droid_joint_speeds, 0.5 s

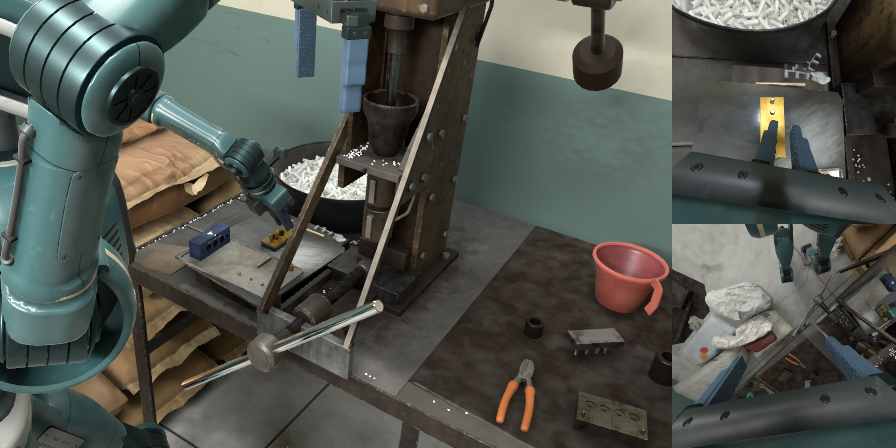R joints 170 20 -141 67 -25 115 -153, 358 -213 596, 0 0 -100, 0 100 0, 110. L joints 94 62 -111 109 -125 63 79, 518 331 103, 47 17 -87, 34 -94 0, 18. Torso joints 318. Base. Camera 87 -818 800, 38 78 -49, 91 -41 6

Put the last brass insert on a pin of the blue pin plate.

[0.00, -0.01, 0.00, -0.02, 0.00, 0.01, 0.00, 0.00, 0.12, 0.10, -0.12, 0.05, 0.34, -0.51, -1.17, 0.84, -0.003, 0.000, 0.000, 0.000]
